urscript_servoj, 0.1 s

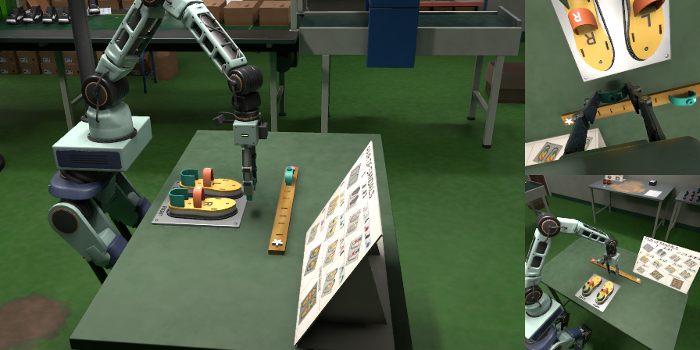R joints 10 33 -21 98 14 51 -37, 492 -219 919, 1 0 -100, 0 100 0, 59. Torso joints 328. Base. Camera 719 -1611 1616, -12 89 -43, 99 13 -3
servoj([0.1740, 0.5673, -0.3595, 1.7131, 0.2466, 0.8938, -0.6389])
rq_move(146)
set_torso([0.328])
set_base([0.000, 0.000, 0.0000])

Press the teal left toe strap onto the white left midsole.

servoj([0.1105, 0.4704, -0.3650, 1.8828, 0.2240, 0.8270, -0.5948])
rq_move(164)
